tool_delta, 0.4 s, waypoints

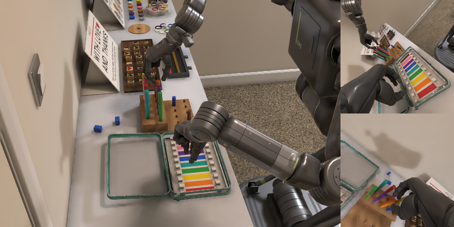R -47 679 1091, 0 100 0, -99 0 -13, 20, tips 15 30 124, 24 64 125, 6 64 126, -10 41 64, -22 41 58. L 50 718 757, -17 98 -2, 12 0 -99, 20, tips 15 -29 125, 24 -64 125, 6 -64 125, -10 -41 66, -21 -39 60. Base. Camera 851, -1 61 80, 100 1 0

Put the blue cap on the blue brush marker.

R460443519500500501501t499500501i500500500m500499500r500499502l501499502 L500500500500500499499t500500500i500500500m500501500r500500500l500500500 B500500500
